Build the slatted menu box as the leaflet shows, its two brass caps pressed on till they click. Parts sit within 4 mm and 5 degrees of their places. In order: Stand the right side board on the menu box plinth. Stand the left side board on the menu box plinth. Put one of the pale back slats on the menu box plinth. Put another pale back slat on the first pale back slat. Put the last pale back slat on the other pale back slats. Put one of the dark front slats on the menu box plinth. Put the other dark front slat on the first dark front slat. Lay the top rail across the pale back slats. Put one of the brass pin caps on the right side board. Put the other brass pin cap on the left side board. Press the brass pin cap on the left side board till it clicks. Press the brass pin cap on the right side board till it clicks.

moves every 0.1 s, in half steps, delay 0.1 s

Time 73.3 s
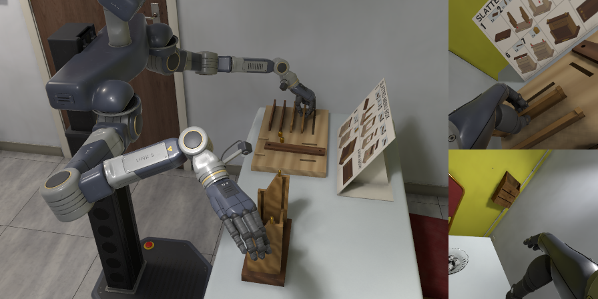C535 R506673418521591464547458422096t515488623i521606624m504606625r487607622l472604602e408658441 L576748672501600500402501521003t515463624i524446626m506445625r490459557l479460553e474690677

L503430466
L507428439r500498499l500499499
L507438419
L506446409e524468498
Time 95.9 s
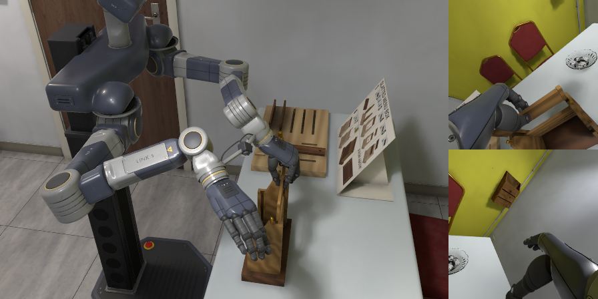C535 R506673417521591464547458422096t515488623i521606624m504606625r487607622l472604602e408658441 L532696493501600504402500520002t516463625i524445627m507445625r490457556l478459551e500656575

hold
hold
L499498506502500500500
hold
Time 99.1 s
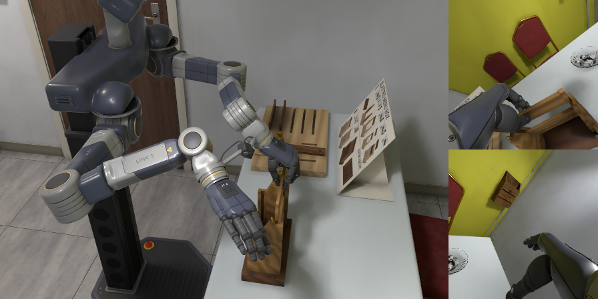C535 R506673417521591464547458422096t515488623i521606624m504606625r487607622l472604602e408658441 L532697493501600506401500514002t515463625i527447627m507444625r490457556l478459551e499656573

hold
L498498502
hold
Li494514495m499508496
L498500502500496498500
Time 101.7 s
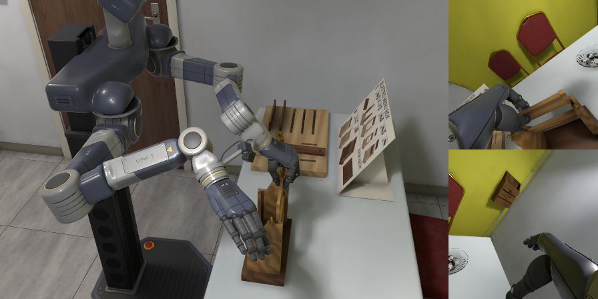C535 R506673417521591464547458422096t515488623i521606624m504606625r487607622l472604602e408658441 L532697493502600509400502508002t515463625i525447626m507444625r490457556l478459551e496656569

L498500502
hold
hold
L496502502
L496504504498500500500
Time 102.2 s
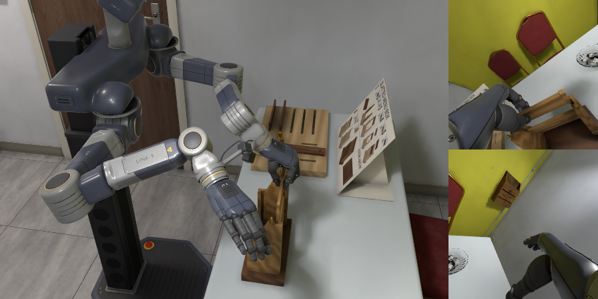C535 R506673417521591464547458422096t515488623i521606624m504606625r487607622l472604602e408658441 L532697493502600509400502508002t515463625i525447626m507444625r490457556l478459551e496656569

L496506504
L498508502500500500500
L498506498
L495504494
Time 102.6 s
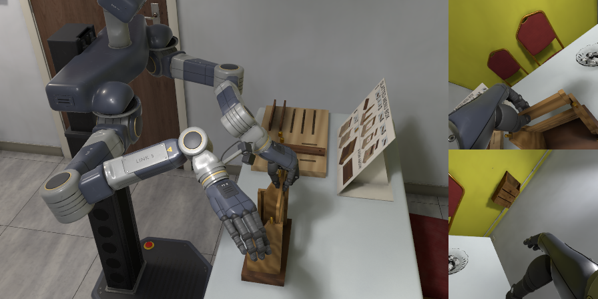C535 R506673417521591464547458422096t515488623i521606624m504606625r487607622l472604602e408658441 L532699493502600509400502507002t515463625i525447626m507444625r490457556l478459551e496657569

Lt506478492
hold
hold
L500500502
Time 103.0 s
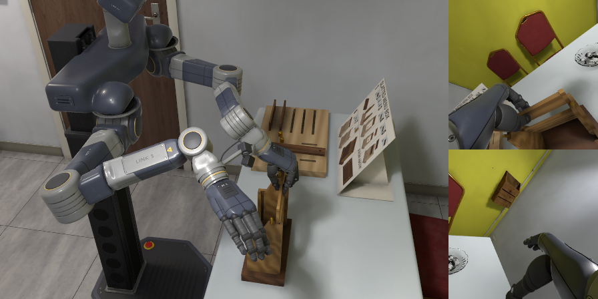C535 R506673417521591464547458422096t515488623i521606624m504606625r487607622l472604602e408658441 L532699492502600509400502508002t515463625i525446626m507444625r490457556l478459551e495657569

L500502502500502500500
L498506502498502500500
L499506506496500500500
L499506508494500501500
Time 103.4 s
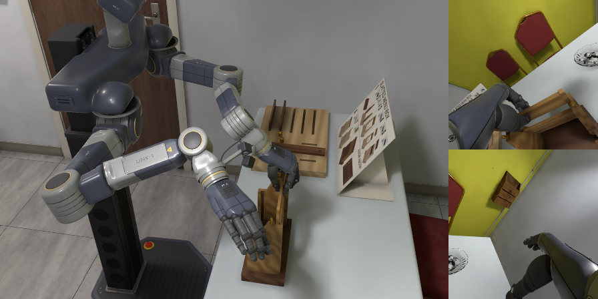C535 R506673417521591464547458422096t515488623i521606624m504606625r487607622l472604602e408658441 L532701492502600508400501508002t515463625i525446626m507444625r490457556l478459551e496658570

L499506512494500501500
Le509500511
L498500504498500502500
hold
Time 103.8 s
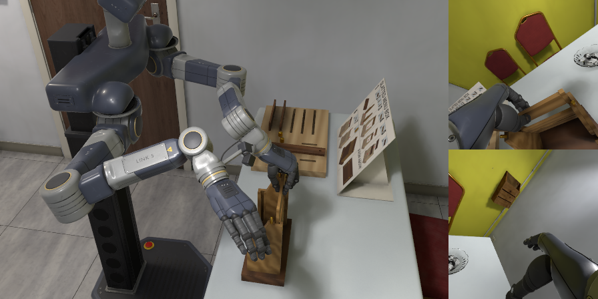C535 R506673417521591464547458422096t515488623i521606624m504606625r487607622l472604602e408658441 L532702493501600505400501508002t515463625i525446626m507444625r490457556l478459551e498659572

hold
L498506502
L498516504
L498530504
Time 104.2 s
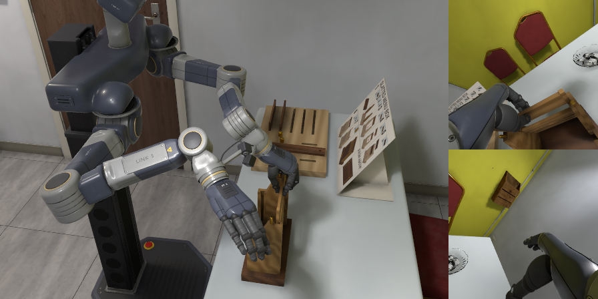C535 R506673417521591464547458422096t515488623i521606624m504606625r487607622l472604602e408658441 L532704493501600505400500508002t515463625i525446626m507444625r490457556l478459551e498660572

L498542504498500498500e502520502
L496544502e500520504
L496538502498500500500e500514502
L496526502e498514496
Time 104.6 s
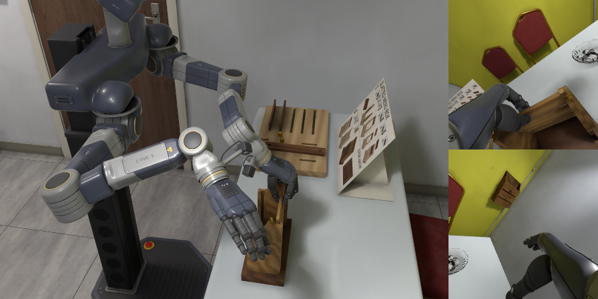C535 R506673417521591464547458422096t515488623i521606624m504606625r487607622l472604602e408658441 L532713493501600504400501509002t515463625i525446626m507444625r490457556l478459551e499664573

L498516504e498514496
Le498504496
hold
L498498502
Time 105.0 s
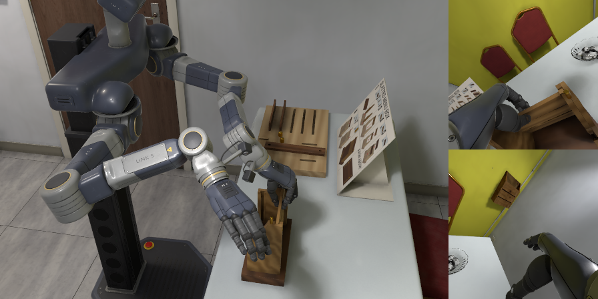C535 R506673417521591464547458422096t515488623i521606624m504606625r487607622l472604602e408658441 L532715493501600504400501508002t515463625i525446626m507444625r490457556l478459551e499665573

hold
Lt504483494i497510497m499507497
Lt501494498i499503499m500502499
Lt500501500i500499500m500499500
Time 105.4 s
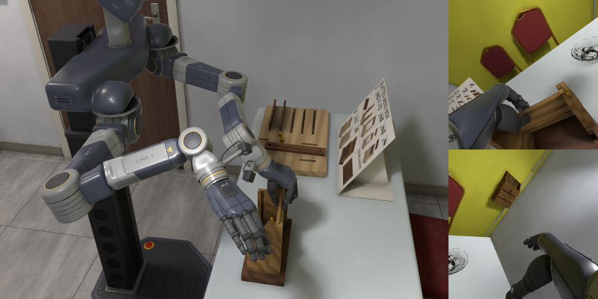C535 R506673417521591464547458422096t515488623i521606624m504606625r487607622l472604602e408658441 L532715493501600503400501508003t515463625i525446627m507444625r490457556l478459551e499665573

Lt500502500i501495501m500498500
Lt501502500i501493501m500496500
Lt501503500i500494500m500495500
Lt500509499i501485498m500489500r500502503l500500503
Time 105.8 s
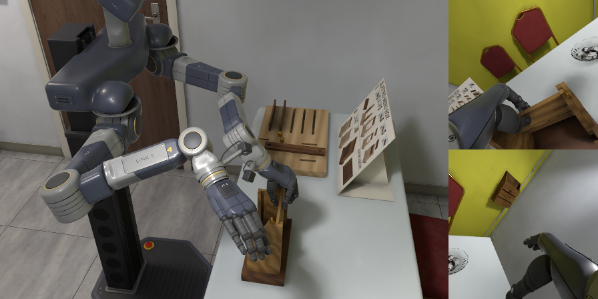C535 R506673417521591464547458422096t515488623i521606624m504606625r487607622l472604602e408658441 L532715493501600503400501508009t515467625i525444627m507440625r490457556l478459551e499665573

Lt500509499i499487498r500501503l500501503
Lt500506499i499488499m499495500r500502507l501502506
Li499496499r500500504l500501503
Lr500500504
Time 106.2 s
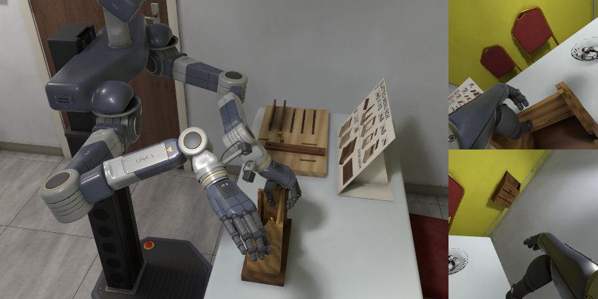C535 R506673417521591464547458422096t515488623i521606624m504606625r487607622l472604602e408658441 L532715493501600503400501508029t515475624i524430626m506432625r490459562l478460556e499665573

Li500501499r500500502l500500502
Lr500500502
hold
Lr500501501l501500502
Lr500501501
hold
Lr500500501
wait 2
L498488502
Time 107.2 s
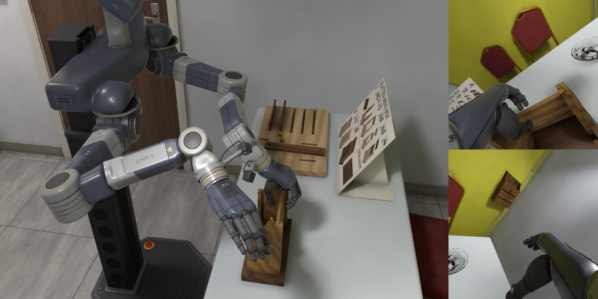C535 R506673417521591464547458422096t515488623i521606624m504606625r487607622l472604602e408658441 L532715493501600503400501508028t515475624i524431625m506432625r490460566l479460560e499665573

L498474502
L498450504
L497430508
L500414522497500494500
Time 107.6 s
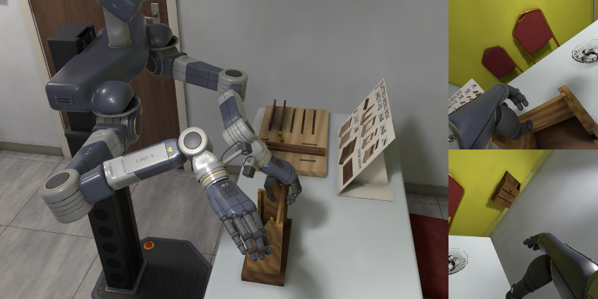C535 R506673417521591464547458422096t515488623i521606624m504606625r487607622l472604602e408658441 L532708493501600503400501508028t515475624i524431625m506432625r490460566l479460560e499661573

L501408538493500489500e525456538
L505410558491500485500e536458563
L506420574488500481500e536466573
L507430584488500479500
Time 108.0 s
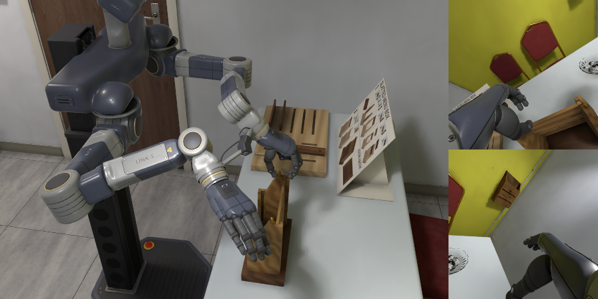C535 R506673417521591464547458422096t515488623i521606624m504606625r487607622l472604602e408658441 L533688502511599498401511508028t515475624i524431625m506432625r490460566l479460560e507652587

L508442592488498479500
L510446595488498479500
L509456600488500479500e519488603
L509462604488500479500e512488609
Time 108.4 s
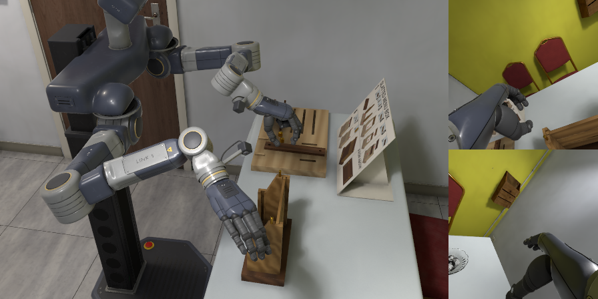C535 R506673417521591464547458422096t515488623i521606624m504606625r487607622l472604602e408658441 L536676522527596488404528505028t515475624i524431625m506432625r490460566l479460560e513649608

L511468605490500481500
L511476607491500485500
L511480607491500487500e484510616
L511484607493500487500
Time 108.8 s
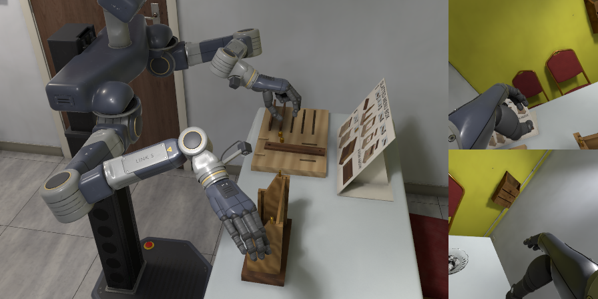C535 R506673417521591464547458422096t515488623i521606624m504606625r487607622l472604602e408658441 L540669544540590480409541503028t515475624i524431625m506432625r490460566l479460560e512650634

L511488607493500489500
L510494610495502490500e450532617
L510500610495502492500e436534616
L511504607495502494500e423542609
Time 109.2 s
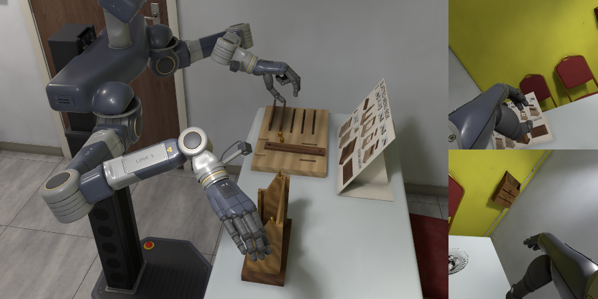C535 R506673417521591464547458422096t515488623i521606624m504606625r487607622l472604602e408658441 L543667568547585476413549502028t515475624i524431625m506432625r490460566l479460560e501657660

L511508607498502496500e412546600
L509512608e402546593
L509516608e396544577
L509520608500502500500e389546564
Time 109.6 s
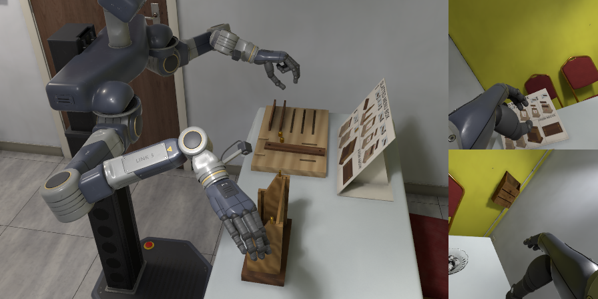C535 R506673417521591464547458422096t515488623i521606624m504606625r487607622l472604602e408658441 L546669591549583474414551502028t515475624i524431625m506432625r490460566l479460560e480667680

L509524606502502502500e392538550
L511530603505502506500e401526537
L511534601505502508500e410518526
L509536600505502510500e419512519
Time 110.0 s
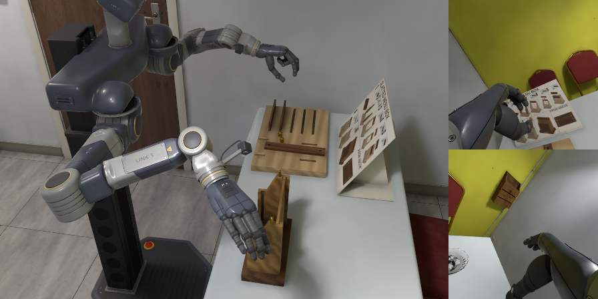C535 R506673418521591464547458422096t515488623i521606624m504606625r487607622l472604602e408658441 L549675613546585475413548504028t515475624i524431625m506432625r490460566l479460560e458673689

L509542598507504511500e433506512
L508546596507504513500e448500507
L508550592509502515500e460500505
L508556590511502515500e472502502
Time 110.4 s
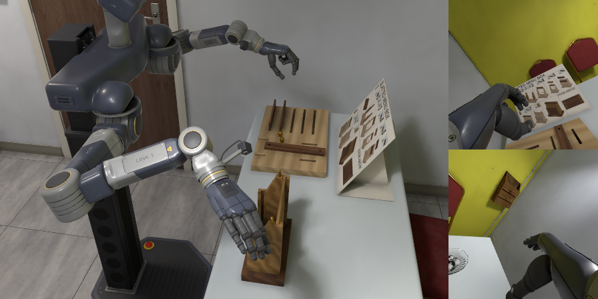C535 R506673417521591464547458422096t515488623i521606624m504606625r487607622l472604602e408658441 L551685635537590478409540508028t515475624i524431625m506432625r490460566l479460560e446674691

L507560586512504517500e482504502
L507564582512504517500e492502501
L507568580512504517500
L504574574512504519500
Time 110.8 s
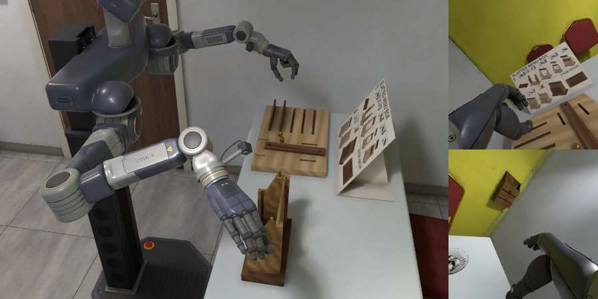C535 R506673418521591464547458422096t515488623i521606624m504606625r487607622l472604602e408658441 L553699653525596485405527514028t515475624i524431625m506432625r490460566l479460560e443675691

L504578568512504519500
L505582562514502519500
L505586556514502519500e524508496
L504592548511502515500e524512494
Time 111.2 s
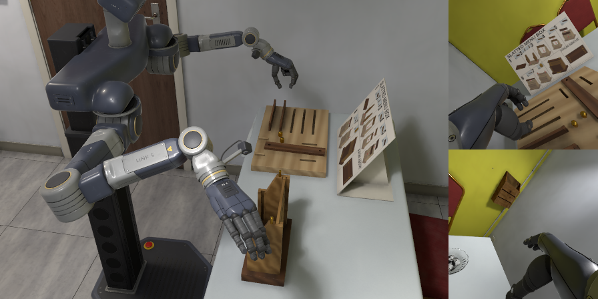C535 R506673418521591464547458422096t515488623i521606624m504606625r487607622l472604602e408658441 L554717668511599493402512518028t515475624i524431625m506432625r490460566l479460560e448678690

L503594538509502513500e521522490
L500586526507502509500e519524490
L499572516505502506500
L499550508
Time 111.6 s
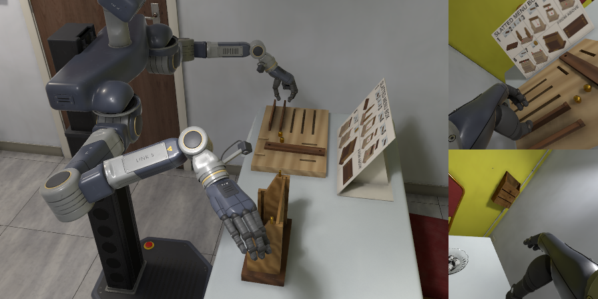C535 R506673418521591464547458422096t515488623i521606624m504606625r487607622l472604602e408658441 L554737676501600499402501520028t515475624i524431625m506432625r490460566l479460560e451683688

L498532502
L498514500
hold
L498498500
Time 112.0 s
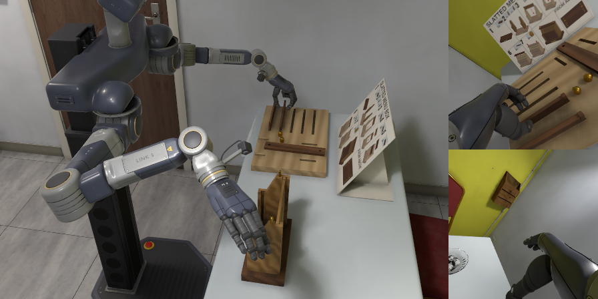C535 R506673418521591464547458422096t515488623i521606624m504606625r487607622l472604602e408658441 L554743677501600500402501521028t515475624i524431625m506432625r490460566l479460560e452686687

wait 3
L498498498
hold
L500498498
hold
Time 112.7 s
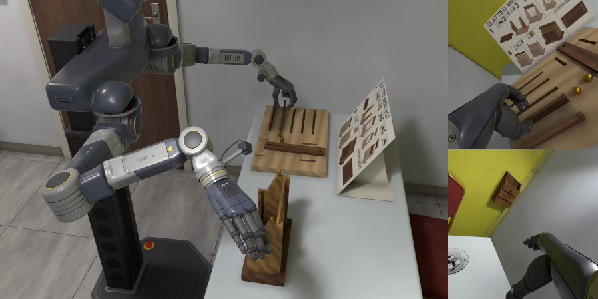C535 R506673418521591464547458422096t515488623i521606624m504606625r487607622l472604602e408658441 L554743676501600500402501521028t515475624i524431625m506432625r490460566l479460560e452686687

hold
hold
L498508500t500495500i500504500m500505500
L496518500500500502500
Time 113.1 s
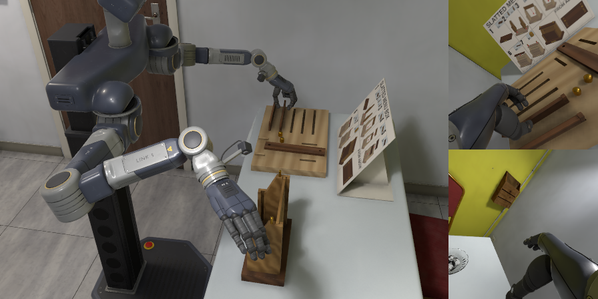C535 R506673418521591464547458422096t515488623i521606624m504606625r487607622l472604602e408658441 L555744676501600500402501521026t515474624i524432625m506433625r490460566l479460560e452686687

L496534500i500504500m500505500
L498544500t500496500i500504500m500505500
L498538500i500504500m500505500
L498524500t500496500i500505500m500505500
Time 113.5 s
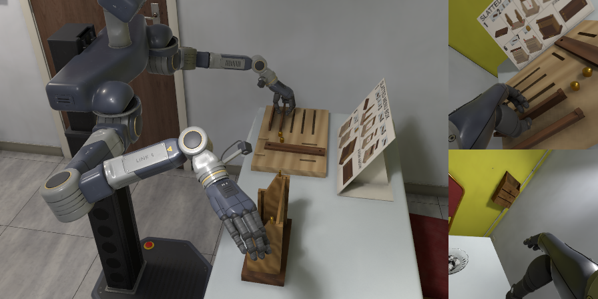C535 R506673418521591464547458422096t515488623i521606624m504606625r487607622l472604602e408658441 L554752676500600500402500521014t515468624i524438625m506440625r490460566l479460560e452690685

L498510500t500496500i500505500m500505500
Lt499496500i500505500m500505500
Lt499496500i500505500m500505500
Lt500501500i500505500m500501500
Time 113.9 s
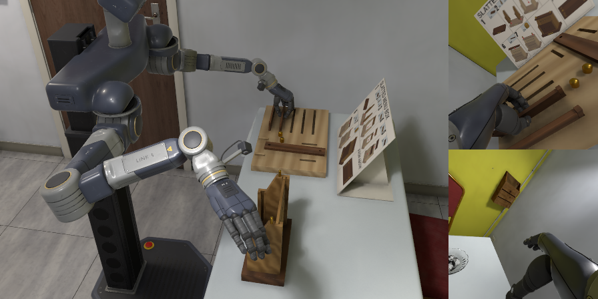C535 R506673418521591464547458422096t515488623i521606624m504606625r487607622l472604602e408658441 L554753676500600500402500521006t515465625i524444625m506445626r490460566l479460560e452691685

Li500505500m500500499
Lt500495498i499501499m500503498
Lt501487496i498503498m500506497r500500498l500500498
Lt501481494i498505497m499509497r500500497
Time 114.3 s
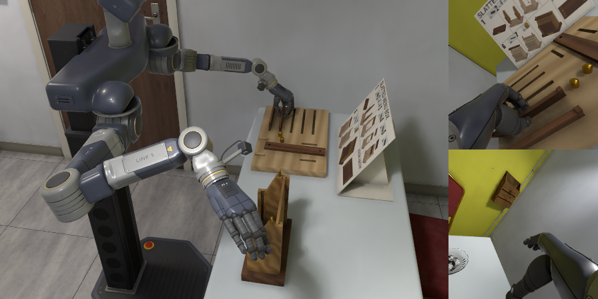C535 R506673418521591464547458422096t515488623i521606624m504606625r487607622l472604602e408658441 L554753676500600500402500521004t515465624i524445625m507446625r490460566l479460559e452691685

Lt502481494i498508497m499509496r500500497l501500497
Lr500500497
Lt502483494m499510495r500500497l501500498
Lr500500497l500500498
